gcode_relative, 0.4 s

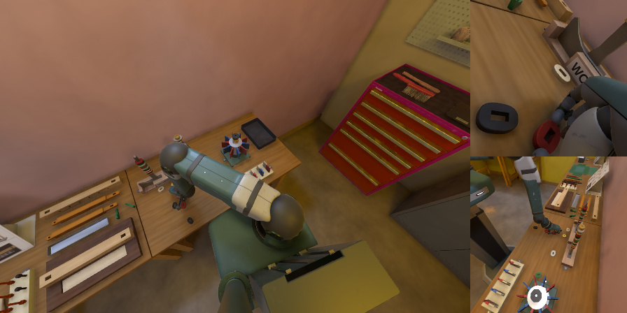R 434 364 -3, -1 2 -100, 76 65 1, 21, tips 17 21 107, 17 71 107, 6 43 69. Base. Camera 6 150 978, 50 -18 -84, -33 -94 0

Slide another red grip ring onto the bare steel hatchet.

G91 G1 X2.4 Y3.9 Z-0.3 A16.9 B12.8 C-23.3 S18.6
